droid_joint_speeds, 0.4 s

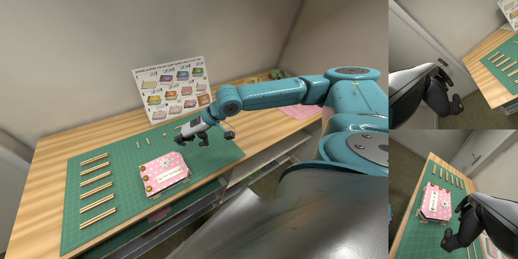R joints 78 78 -87 133 73 -46 6, 376 -229 145, 0 -2 -100, 62 78 -2, 30, tips 16 16 107, 16 78 107, 7 44 74. L joints 52 105 -13 121 101 -79 27, 362 417 406, 0 0 -100, -100 0 0, 13, tips 17 -27 107, 17 -67 108, 6 -44 74. Torso joints 335. Base. Head -37 47. Camera 122 -48 570, 54 -41 -73, -60 -80 0

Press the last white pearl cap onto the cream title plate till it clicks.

done
